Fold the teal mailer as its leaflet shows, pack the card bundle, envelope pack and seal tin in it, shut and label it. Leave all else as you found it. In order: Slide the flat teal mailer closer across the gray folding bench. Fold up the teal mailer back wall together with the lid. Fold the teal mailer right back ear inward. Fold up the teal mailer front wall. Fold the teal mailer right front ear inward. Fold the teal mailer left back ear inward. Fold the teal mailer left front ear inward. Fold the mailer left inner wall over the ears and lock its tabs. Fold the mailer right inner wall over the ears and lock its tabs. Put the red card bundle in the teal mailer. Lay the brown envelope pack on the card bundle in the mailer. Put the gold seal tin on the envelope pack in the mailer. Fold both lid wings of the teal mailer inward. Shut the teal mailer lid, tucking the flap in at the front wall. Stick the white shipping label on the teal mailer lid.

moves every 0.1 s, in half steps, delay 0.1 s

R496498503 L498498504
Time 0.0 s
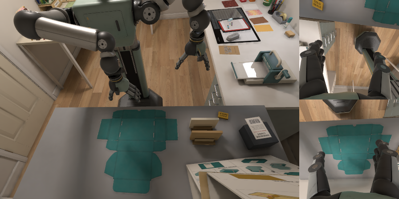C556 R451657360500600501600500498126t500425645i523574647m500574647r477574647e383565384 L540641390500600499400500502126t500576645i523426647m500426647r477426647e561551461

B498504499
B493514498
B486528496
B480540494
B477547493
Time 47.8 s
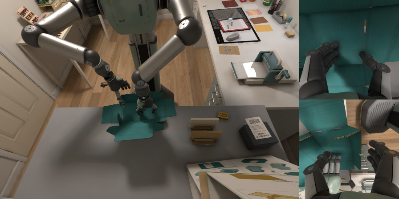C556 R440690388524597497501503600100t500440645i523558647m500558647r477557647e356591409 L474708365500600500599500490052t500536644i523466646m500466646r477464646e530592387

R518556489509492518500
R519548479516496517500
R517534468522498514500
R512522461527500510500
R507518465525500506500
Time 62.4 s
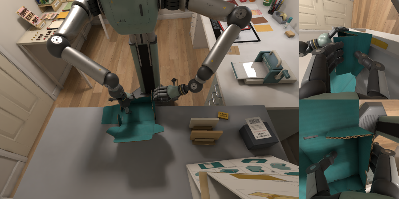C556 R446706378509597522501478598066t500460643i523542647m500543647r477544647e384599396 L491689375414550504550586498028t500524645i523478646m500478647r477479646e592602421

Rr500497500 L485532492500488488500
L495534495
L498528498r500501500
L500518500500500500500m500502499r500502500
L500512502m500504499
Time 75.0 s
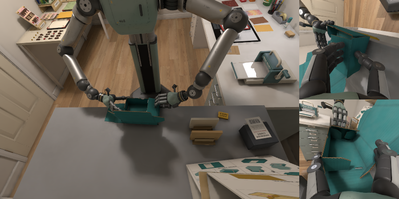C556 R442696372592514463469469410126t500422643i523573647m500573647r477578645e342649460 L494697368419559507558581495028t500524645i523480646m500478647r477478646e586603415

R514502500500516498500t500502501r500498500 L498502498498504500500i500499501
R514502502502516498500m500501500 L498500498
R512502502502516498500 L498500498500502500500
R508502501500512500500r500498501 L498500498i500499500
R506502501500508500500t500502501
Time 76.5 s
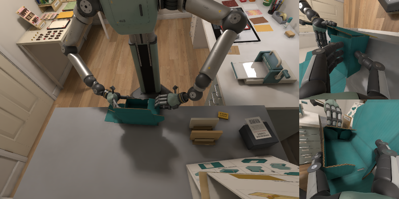C556 R446697372585514448454469417126t500422644i523573647m500574647r477579644e345653467 L495697367419558510558581493028t500523645i523478647m500478647r477478647e585603413

R508504503503510496500
R506504501505508497500 Lr500501500
R504502503t500502501r500496502
Rt500503502m500499500
R500504502
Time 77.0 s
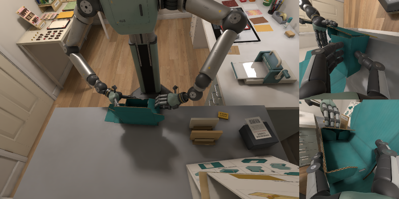C556 R447697372581514444449470419126t500422644i523573647m500574647r477580644e346655469 L495697367419558509558581493027t500523645i523478646m500478647r477478647e585603413

hold
Rt500502501
R500504500502502498500
R502504500502504498500
R504506501502506498500m500501500 L500504502
R504506501502508498500 L500508500500502498500r500500499
R504506501502508498500t500502501 L498512498500502490500
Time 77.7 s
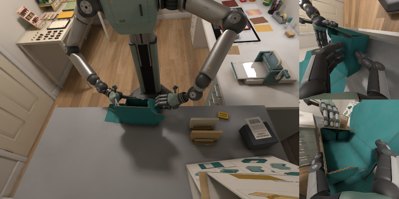C556 R448697372580514442448470420126t500422644i523573647m500573647r477580644e347656470 L495697367419558509558581493027t500523645i523478646m500478647r477478647e585603413

R504506501 L496516497497502479500
R502506500502504498500 L494516499495500465500r500502499
L492514499495500453500i500501501r500503500
R500504500 L490510500494500446500e458468459
L490512500494500444500e443466453
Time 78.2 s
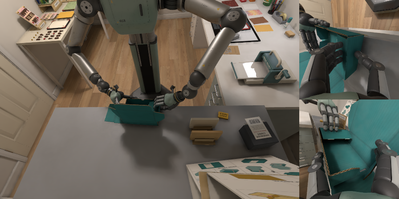C556 R449697372578513439445469423126t500422644i523573647m500574647r477580644e348657472 L494700366435576508575566490029t500523645i523477646m500477647r477477646e580597408

L490510502493500442500i500502500r500503500
Rr500497501 L490508502493500442500i500503500m500503499r500504500
L491508503492500444500
L491508503492500444500
L493510503494500448500m500502500
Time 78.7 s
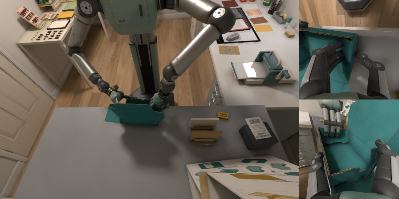C556 R449697372578513439445469423126t500422644i523573647m500574647r477579644e348657472 L491702366479598503597521487027t500523645i523478647m500478646r477478646e560588395

L495510503493500454500e376490467
L500510502495500467500i500501499r500501500
L502510502497500479500
L504508501498500490500i500500499m500499500r500499500
L504504501i500499500m500499501
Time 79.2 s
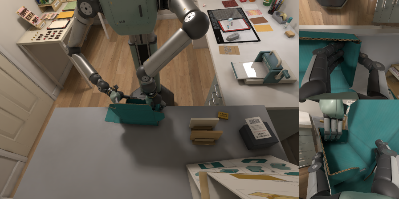C556 R448697372578513439445469423126t500422644i523573647m500574647r477579644e348658472 L490704367513599498598487487026t500523645i523480646m500480646r477480646e535586388

L504500501500500498500
Lm500499501
Li500499500
L504502501t500496500
hold
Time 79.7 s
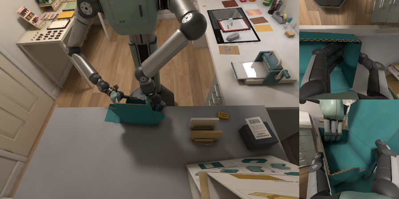C556 R448697372578513439444469423126t500422644i523573647m500574647r477579644e348658472 L490704367515599498598485487028t500523645i523478646m500478647r477479646e534586387

L506502499t500496500
L506504499t500501500i500499500m500501499
L506504499500498502500t500494498i500503499m500505498r500504499
L509504497t500485494i500508498m500510497r500509498
hold
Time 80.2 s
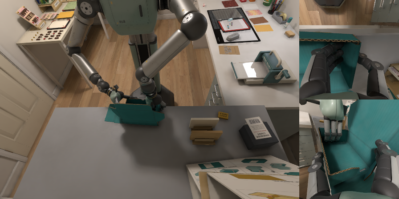C556 R448697372578513439444469423126t500422644i523573647m500574647r477579644e348658472 L491705366514599498598485487024t500521644i523478646m500478646r477478646e534586388

L508502499500500500500m500510498r500509498
Lt500487495i500507499r500509498
Lt500486494i500507498m500510497
Lt500485494i500508498r500510497
Lm500511497
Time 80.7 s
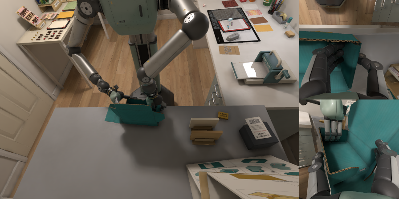C556 R448697372578513439444469423126t500422644i523573647m500574647r477579644e348658472 L492705366514599498598486487020t500518644i523480646m500480646r477480646e536586388

Lt500484493r500511497
hold
Lt500482492i500509497m500512496
hold
Lt500481491i500510497r500512496
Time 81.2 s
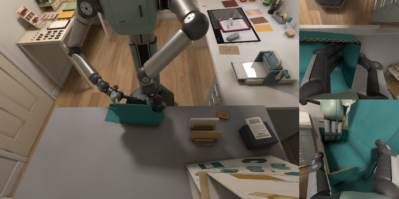C556 R448697372578513439444469423126t500422644i523573647m500574647r477579644e348658472 L492705366514599498598486487019t500517644i523481646m500481646r477480646e536586388

hold
Lt500480491i500511497m500514496r500513496
hold
hold
Lt500482492i500508497m500510497r500510497
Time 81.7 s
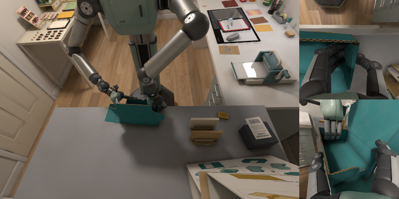C556 R449697372578513439444469423126t500422644i523573647m500574647r477579644e348658472 L493705366514599498598486488010t500513642i523486645m500486645r477485645e536586388

Li500508497m500510497r500509497
Rr500496502
hold
Lt500484493m500510496r500509497
L498500500
L498504500
L498508502500500498500
R500502502504498499500 L498516502499500494500
R495498503504494499500 L498522502499500494500
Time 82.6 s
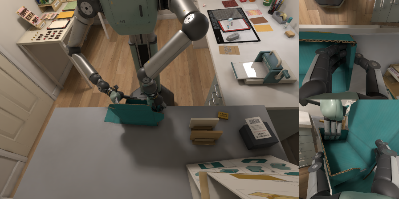C556 R448697372578513439444469423126t500422644i523573647m500574647r477580644e348658472 L492706366515599498598485488004t500510642i523488644m500488645r477488645e535587388

R489490504505488497500i500502499m500501499 L498528500501500494500t500482491i500508498m500510497r500509497
R483480505507480497500r500496502 L500530500501500494500
R477472507507472497500 L502530500
R472470510505468497500 L502530500500500498500
R468472511502466500500
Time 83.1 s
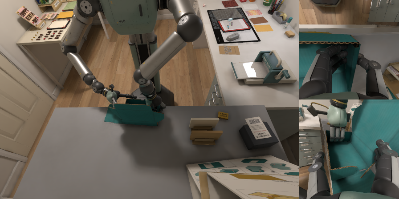C556 R445693374586514451456473414126t500424645i523575646m500575646r477576646e343652467 L492707366520598497597480488004t500512643i523490643m500490644r477490643e530588387

R465478517497468504500e475452468
R460488522489470506500e476454472
R458494522485472506500
R460498522485474508500
R467498517487480506500
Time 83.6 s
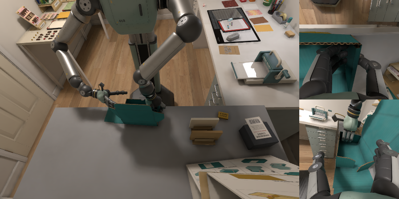C556 R434689380596515477483467407126t500424645i523575646m500575646r477575646e336640460 L492707365520598497597479487004t500512643i523490643m500490644r477490643e530588387

R478500511491486505500
R489500504495492503500
hold
R502498500
hold
